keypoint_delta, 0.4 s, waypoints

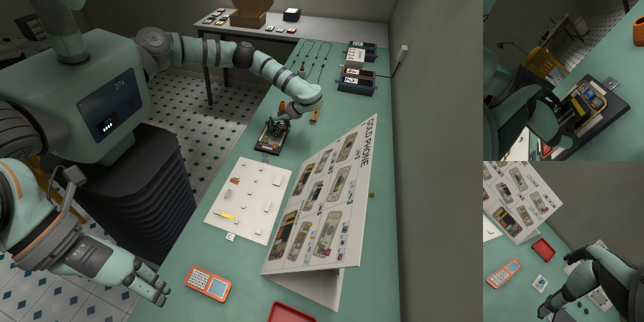R -164 361 100, 0 100 0, 93 0 -38, 81, tips 13 -10 103, 18 89 104, 3 90 105. L 129 599 706, 0 100 0, 94 0 -33, 22, tips 13 -15 91, 14 -62 92, 6 -38 53. Base. Camera 629, -2 74 68, 100 2 0

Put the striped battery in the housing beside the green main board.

R500500500 L501503501484500505514500498t500492498i501509497m500500500 B500500500
